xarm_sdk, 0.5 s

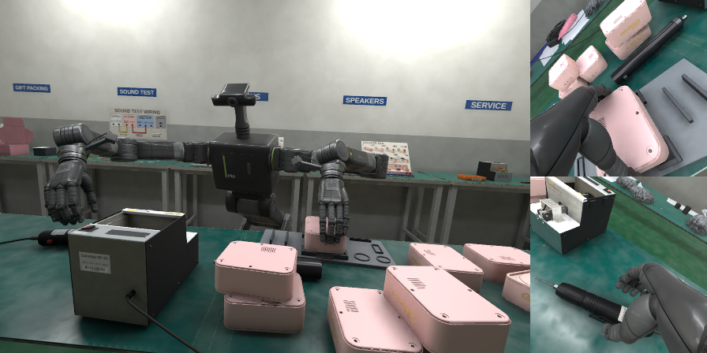R 716 -170 82, -12 25 -96, 90 43 0, 61, tips 15 9 124, 21 85 126, 4 85 125, -12 86 122, -28 88 109. L 510 404 54, 0 0 -100, -99 -14 0, 96, tips 16 23 117, 21 -119 116, 4 -118 118, -12 -118 115, -29 -111 98. Base. Camera 1165 436 303, -94 -29 -17, -30 95 5
right.set_servo_cartesian([716.3, -169.7, 82.3, -179.9, -16.4, 115.7])
right.set_gripper_position(544)
right.move_thumb(15.1, 8.7, 124.4)
right.move_index(20.9, 84.9, 125.5)
right.move_middle(4.1, 85.3, 125.4)
right.move_ring(-12.4, 86.3, 121.6)
right.move_little(-27.9, 88.1, 108.9)
left.set_servo_cartesian([509.6, 404.4, 54.4, -179.9, 0.0, -82.0])
left.set_gripper_position(850)
left.move_thumb(15.8, 22.9, 116.7)
left.move_index(20.9, -118.6, 116.3)
left.move_middle(3.8, -117.6, 117.8)
left.move_ring(-12.5, -117.5, 115.3)
left.move_little(-28.5, -110.6, 97.9)
base.move(0.0, 0.0, 0.0)

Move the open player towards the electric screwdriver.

right.set_servo_cartesian([721.2, -171.7, 76.3, -179.9, -17.0, 115.9])
right.set_gripper_position(547)
right.move_thumb(15.3, 8.3, 124.4)
right.move_index(20.9, 85.1, 125.5)
right.move_middle(4.1, 84.7, 125.3)
right.move_ring(-12.4, 86.0, 121.6)
right.move_little(-27.5, 88.6, 109.1)
left.set_servo_cartesian([509.2, 405.0, 65.2, -179.9, 0.0, -82.0])
left.move_thumb(13.8, 10.5, 121.4)
left.move_index(21.0, -106.6, 121.2)
left.move_middle(4.7, -112.0, 119.9)
left.move_ring(-11.5, -113.7, 117.1)
left.move_little(-28.5, -110.8, 98.3)
base.move(0.2, -0.2, 0.0)
